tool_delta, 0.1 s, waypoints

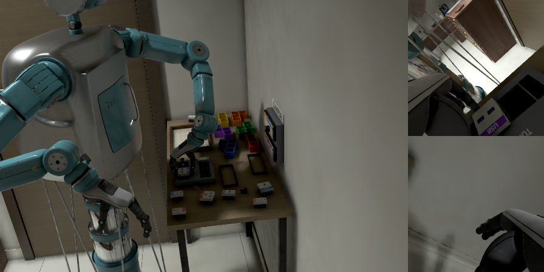R -241 605 796, 0 100 0, 98 0 -21, 96, tips 15 -12 123, 21 106 124, 4 106 125. L -147 798 1374, 1 100 1, 100 -1 9, 32, tips 15 -14 124, 15 -78 125, 7 -45 63. Base. Camera 841, -4 43 90, 100 8 0

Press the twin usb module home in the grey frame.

L501504487500500500498t500499500i500500500m500502508 B500500500
